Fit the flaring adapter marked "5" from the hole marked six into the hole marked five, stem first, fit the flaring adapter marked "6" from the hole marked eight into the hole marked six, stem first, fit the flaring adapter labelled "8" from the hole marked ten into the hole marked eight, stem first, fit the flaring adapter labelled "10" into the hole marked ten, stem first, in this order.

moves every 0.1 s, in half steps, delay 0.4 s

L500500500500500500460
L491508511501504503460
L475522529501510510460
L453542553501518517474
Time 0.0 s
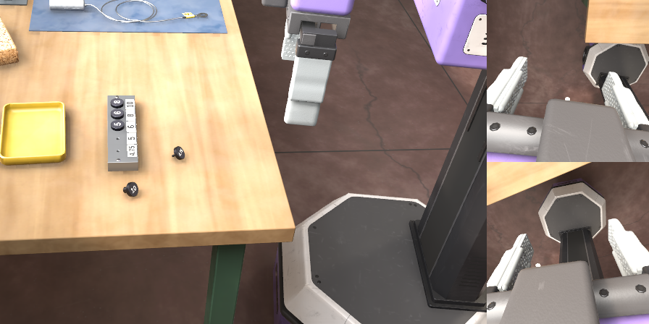C541 R524596501500600500502500600094e546538582 L519589381500600500502500600094e567517448

L436558573502526523500
L424568585503530525500e501506522
L420574591504532528500e496506514
L419576593505532529500e491504506
L419576593508532529500e486502492
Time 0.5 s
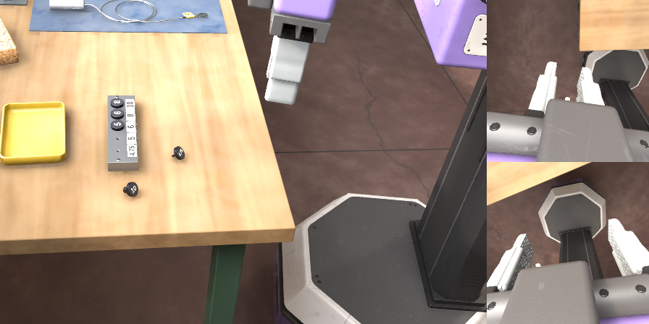C541 R524596501500600500502500600094e546538582 L514593387494600501509500600028e568517450

L420576591511532528500e479504477
L420576591513532529500e470506465
L418578590514532527500
L418578590514530527500
L422576588513528525500
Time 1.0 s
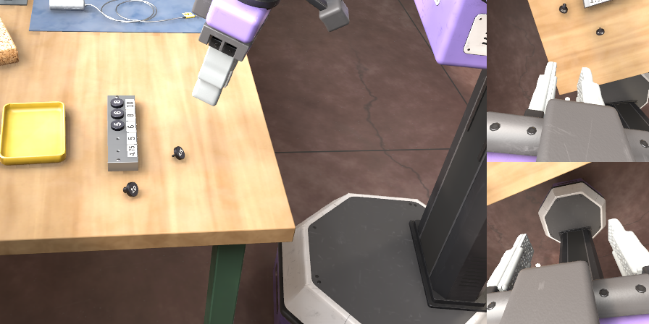C541 R524596501500600500502500600094e546538582 L497609406476597508532500595028e567518452

L428574582514526523500
L440564566512522519500
L454552547508516514500e454528457
L471532527e470520477
L486516515502504504500e485512490
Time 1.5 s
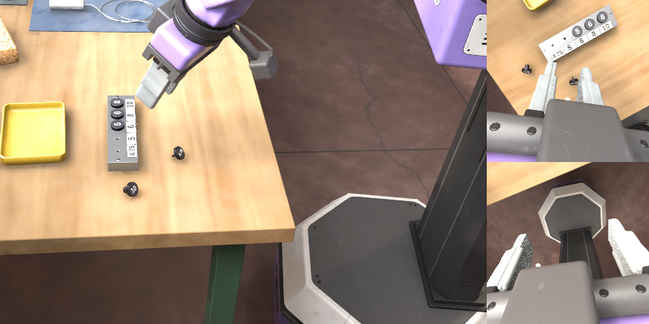C541 R524596501500600500502500600094e546538582 L480626425462589524552500585028e558520443

Le495504492
hold
hold
L497502501
L487514506502500501500
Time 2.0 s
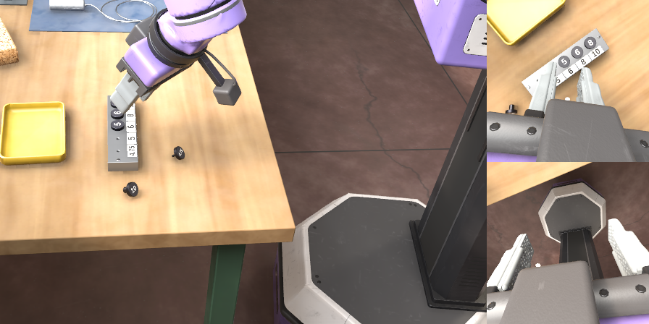C541 R523596501500600500502500600094e546538582 L472634433458585531560500580028e549525435

L475530513
L470542514e464532497
L473548514e463536498
L479542511e469530497
L488536509e476524492
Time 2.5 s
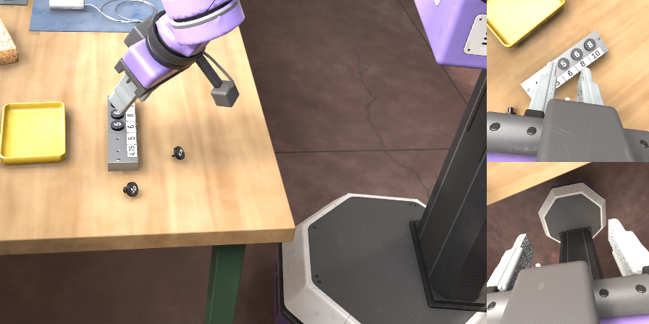C541 R524596501500600500502500600094e546538582 L471636434458585532560500580028e548526434

L493526503e484516492
L497518501e490510494
hold
hold
hold
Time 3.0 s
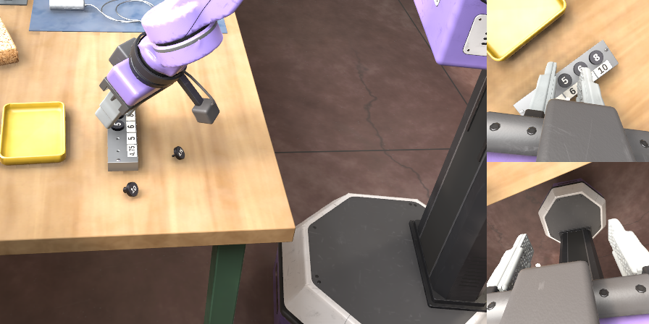C541 R523596501500600500502500600094e546538582 L466645436458585532560499580028e541533433

L500500500500500500472
hold
hold
hold
hold
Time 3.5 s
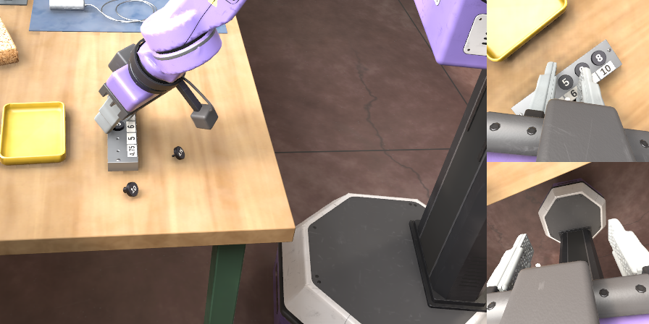C541 R524596501500600500502500600094e546538582 L466646436458585532560500580026e540534432

L500494500
L500488500
L500480500
L501478498
L502480489
L505488477
L504496467
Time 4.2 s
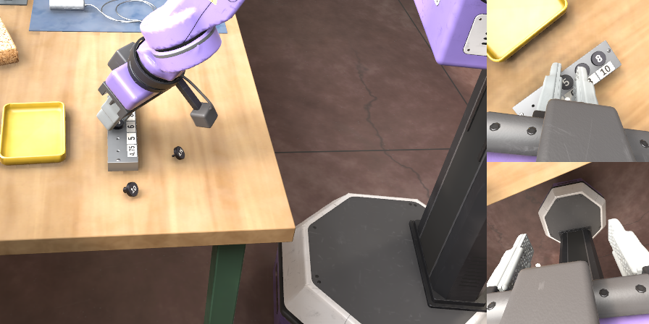C541 R523596501500600500502500600094e546538582 L466645436458585532560500580018e540534432

L506504464
L504504474
L502502485
L500500496
hold
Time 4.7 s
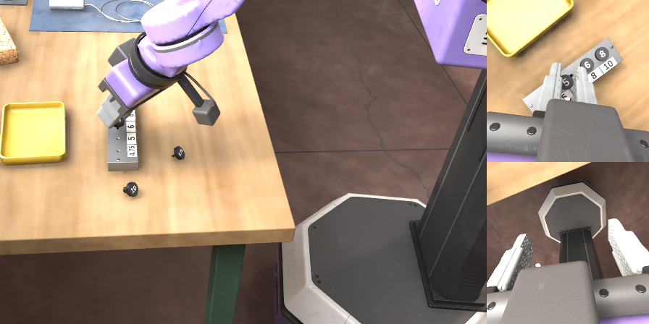C541 R524596501500600500502500600094e546538582 L467642433458585532560500580018e542532432

hold
L500504500
L500508500
L500512500e493508500
L500514500e493508500
L502516501e494508499
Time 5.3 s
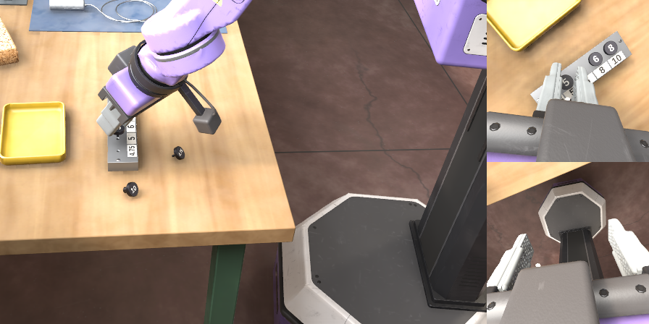C541 R524596501500600500502500600094e546538582 L467643430458585532560500580018e542532429

L502516501e493508496
L500510500e496504495
Le498502499
hold
hold
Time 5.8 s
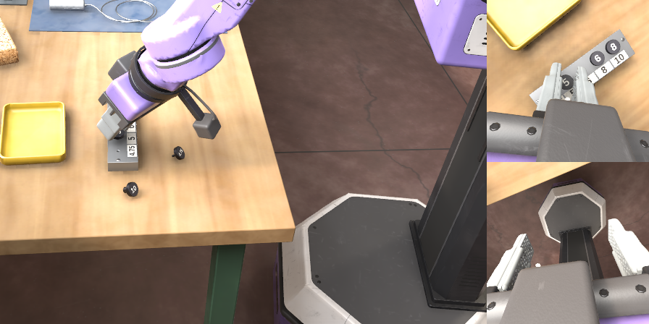C541 R524596501500600500502500600094e546538582 L467645430458585532560500580018e541533429

hold
L500500500500500500510
hold
hold
hold
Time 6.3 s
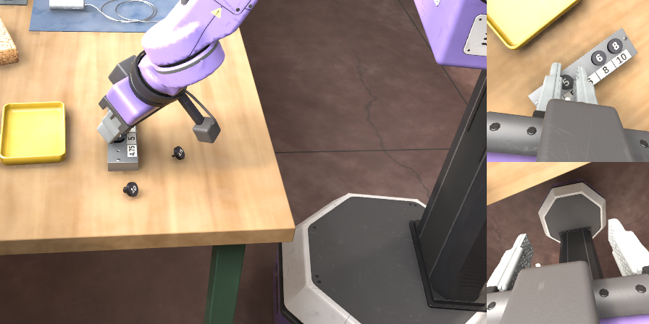C541 R524596501500600500502500600094e546538582 L467646430458585532560500580018e540534429

hold
L500492500
L500484504
L498480522
L495484542
L492492559
L490500565e497502538
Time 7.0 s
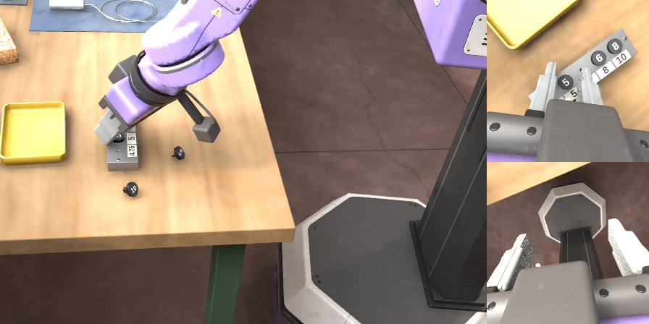C541 R524596501500600500502500600094e546538582 L467646430458585532560500580028e540534429

L492508551
L494514536
L497516517
L500514507
hold
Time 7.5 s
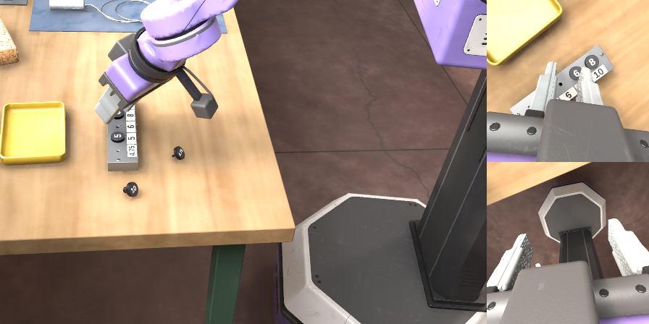C541 R524596501500600500502500600094e546538582 L466644440458585532560500580028e542532434

hold
hold
L500500500500500500472
hold
hold
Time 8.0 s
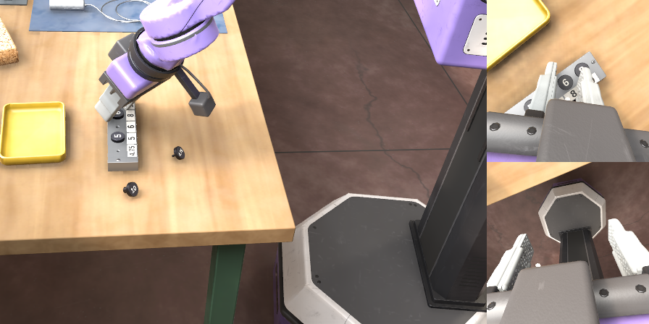C541 R524596501500600500502500600094e546538582 L465646443458585532560500580028e540534436

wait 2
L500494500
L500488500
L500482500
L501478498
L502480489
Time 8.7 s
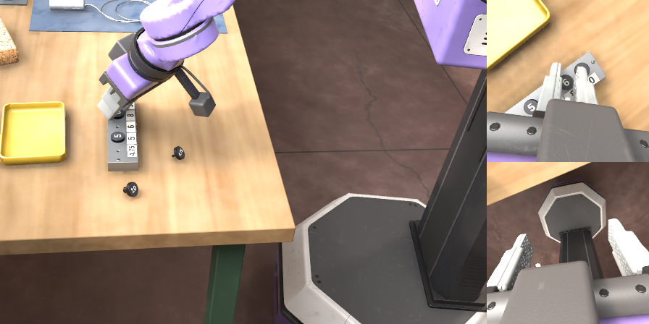C541 R524596501500600500502500600094e546538582 L465646443458585532560500580018e540534436

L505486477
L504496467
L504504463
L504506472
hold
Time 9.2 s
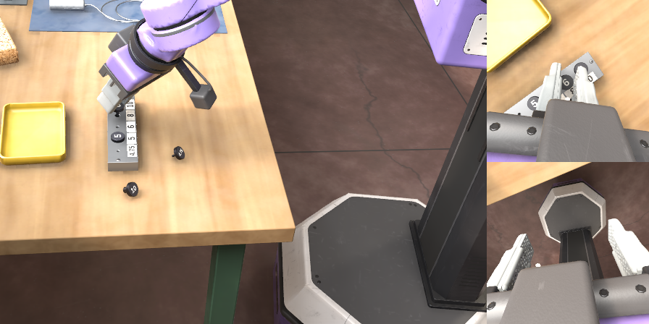C541 R524596501500600500502500600094e546538582 L466643442458585532560500580018e542532436

hold
hold
L500502500
L500506500
L500512500e493508503
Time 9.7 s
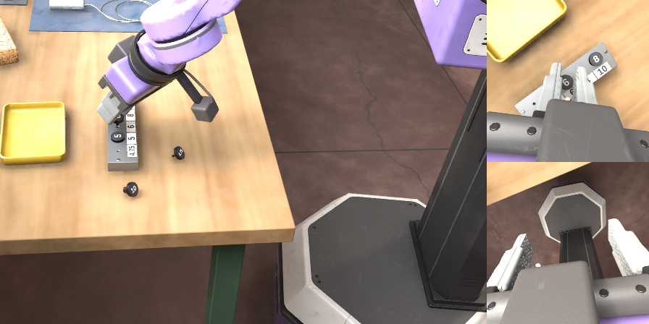C541 R523596501500600500502500600094e546538582 L466643436458585532560499580018e542532432

L500514500
L500516500
L500514500
hold
hold
